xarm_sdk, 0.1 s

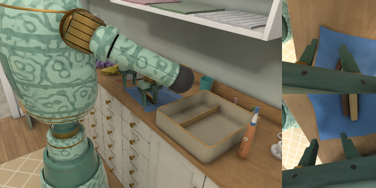R 373 -153 43, 0 -1 -100, 99 -13 1, 48. L 403 72 41, 0 0 -100, 99 -13 0, 48. Base. Camera -200 -851 600, 52 70 -49, 81 -58 3
right.set_servo_cartesian([372.8, -153.1, 43.4, 179.7, 0.5, 82.2])
right.set_gripper_position(372)
left.set_servo_cartesian([403.2, 71.6, 41.4, -179.7, 0.0, 82.5])
left.set_gripper_position(372)
base.move(0.0, 0.0, 0.0)

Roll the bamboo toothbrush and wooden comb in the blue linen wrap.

right.set_servo_cartesian([374.3, -151.3, 26.8, 179.5, 0.4, 82.3])
left.set_servo_cartesian([403.9, 71.1, 25.2, -179.9, 0.0, 82.5])
base.move(0.0, 0.1, 0.0)
